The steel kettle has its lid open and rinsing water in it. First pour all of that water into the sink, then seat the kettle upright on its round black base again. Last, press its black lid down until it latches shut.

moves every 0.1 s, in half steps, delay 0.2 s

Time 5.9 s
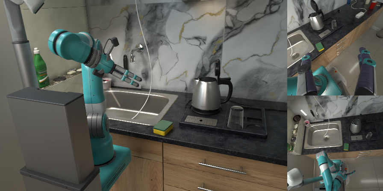C522 R485557437573557538545501411106t500437622i510562623m490562623e445541479

hold
R504500502500498500500
R508500506499494502500
R518504513500490504500
R529506519499484506500
R545508527498482510500
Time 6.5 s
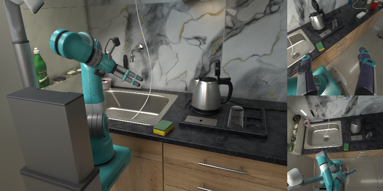C522 R486557438572557540547501412106t500437622i510562623m490562623e445541479

R558512533495482511500
R569514538493486510500
R576514541491490509500
R581514543490496507500
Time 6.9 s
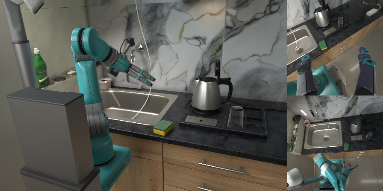C522 R495559444562563547558503419106t500436622i510562623m490562623e439541477

R584514547489502504500
R588516548488508501500
R591518552487512499500
R596524554486516496500
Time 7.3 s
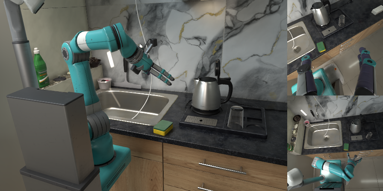C522 R512562453557570544560501420106t500436622i510562623m490562623e433540471

R598526560484518491500
R603530564484518486500
R607532570485520480500
R609536573487518476500
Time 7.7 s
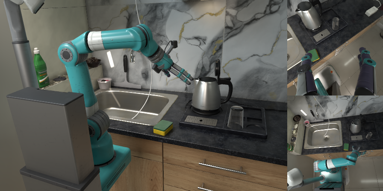C522 R532567464562572530551491415106t500436622i510562623m490562623e433539463

R606540576489514471500
R601542578492508468500
R597542581496502465500
R589542584502492466500
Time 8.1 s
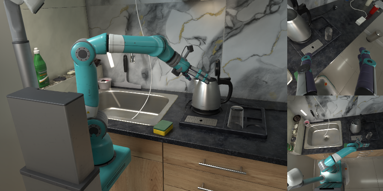C522 R551574476574565517540478411106t500436622i510562623m490562623e444538459

R585542584506482468500
R569532566508482473500
R543524546507484484500
R524516530507486490500
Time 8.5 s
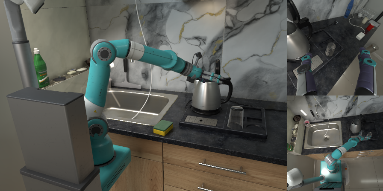C522 R572583495586546522539469413106t500436622i510562623m490562623e460540464

R518514523505484494500e529508504
R521514521506484496500e527518503
R521516522506486496500
R524512529507484494500
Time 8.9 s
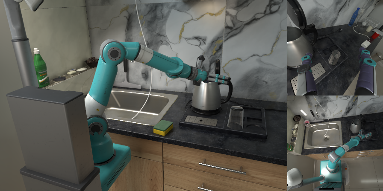C522 R578586502586539532545470416106t500436622i510562623m490562623e469541466

R535522540511472496500
R538532548513462501500
R530534546511460505500
R519526535508466506500
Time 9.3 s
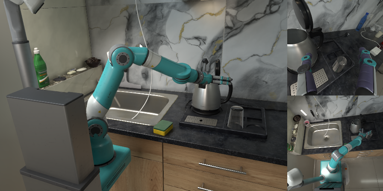C522 R584590509581534548557474422106t500436622i510562623m490562623e476546467

R511514520506478505500
R507508510503488503500
hold
hold
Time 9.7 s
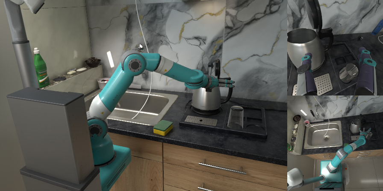C522 R587594516569534564572480434106t500436622i510562623m490562623e487552468

hold
R508510506505502502500
R519520511508506506500
R535536516513512510500
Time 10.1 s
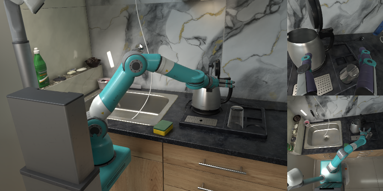C522 R587595516567534566574480435106t500436622i510562623m490562623e488553468

R544546520518518515500
R551556523521520516500
R555556525521522516500
R555554529522522514500
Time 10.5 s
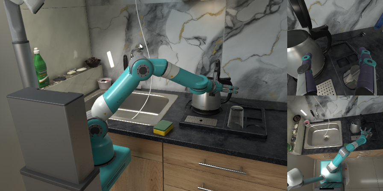C522 R595603520570534563568494427106t500436622i510562623m490562623e494558470

R556548536524520511500
R557536548526518505500
R556524556525516498500
R551512562523512493500
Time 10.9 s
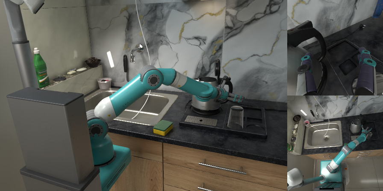C522 R606613526575531558557512419106t500436622i510562623m490562623e503570476

R547504561522510490500
R541500551521508488500
R535500540517506486500
R525500522512502488500
